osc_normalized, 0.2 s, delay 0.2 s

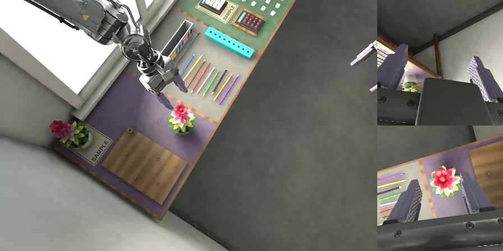R 219 -351 287, 48 24 -84, 44 -90 0, 59. L 414 219 287, 11 -32 -94, 97 -15 17, 94. Base. Camera 481 -441 957, -24 12 -96, 44 90 1

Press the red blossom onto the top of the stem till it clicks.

[-0.018, -0.008, 0.028, 0.000, 0.000, 0.000, -0.27, 0.000, 0.000, 0.000, 0.000, 0.000, 0.000, -1.00, 0.000, 0.000, 0.000]
